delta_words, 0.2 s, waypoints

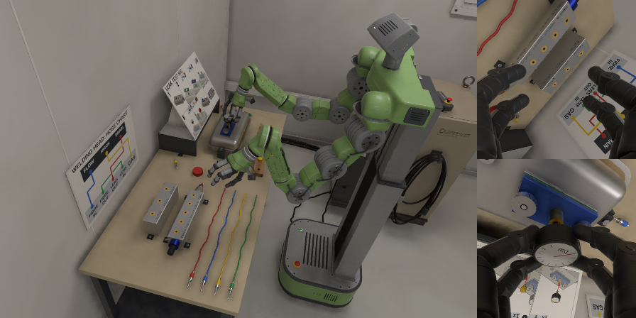R 17 964 1411, -36 93 -10, 29 1 -96, 32, tips 19 -24 146, 18 24 146, -18 24 145, -18 -24 145. L -11 885 882, -64 76 -10, -64 -60 -49, 64, tips 18 40 147, 18 -40 147, -18 -39 146, -18 39 146. Base. Camera 1136, 5 66 75, 100 -7 0

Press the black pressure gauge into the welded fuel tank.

R down 10 tipaway 0 close 14t499528488i501461480m501463482r501537482 L right 0 tipright 1 open 1t500500500i500500500m500500500r500500500 B500500500
